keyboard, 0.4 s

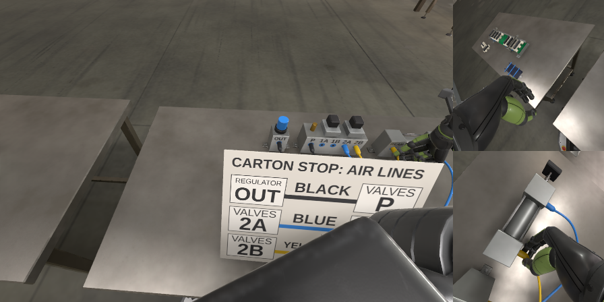R 570 525 394, -56 81 14, 82 58 -6, 4, tips 12 34 124, 24 56 126, 6 51 125, -10 42 57, -22 41 52. L -411 233 120, 27 96 -4, 86 -26 -44, 20, tips 15 -30 125, 24 -64 125, 6 -64 125, -10 -40 66, -21 -39 60. Base. Head -23 52. Camera 577, 0 79 62, 100 0 0

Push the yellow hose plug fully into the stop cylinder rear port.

R> a1 s2 z19 thumb -2 -32 12 index 3 22 5 middle 1 22 6 ring 0 0 3 little 0 0 5 L> w1 x1
